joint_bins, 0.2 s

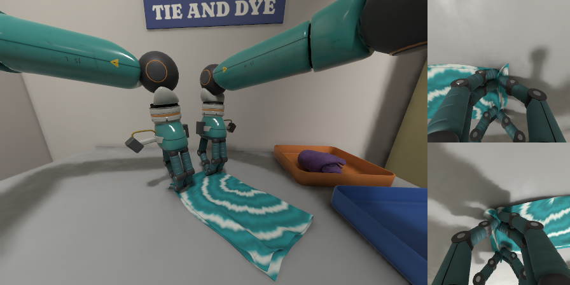R joints 106 17 -82 50 -82 82 9, 552 57 18, -10 5 -99, -70 -72 4, 0, tips 0 -9 145, 12 6 145, -12 5 147. L joints 92 56 -76 106 -98 76 116, 484 124 17, 5 -7 -100, 70 72 -1, 0, tips 0 7 143, 12 -10 145, -12 -9 145. Torso joints 427. Base. Head 6 17. Camera 194 9 207, 95 10 -29, 10 -99 0

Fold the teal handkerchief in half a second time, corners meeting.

129 130 128 132 128 129 130 0 128 128 128 128 128 128 128 128 128 129 128 129 129 129 130 128 0 128 128 128 128 129 128 128 129 128 128 128 128 128 128 128
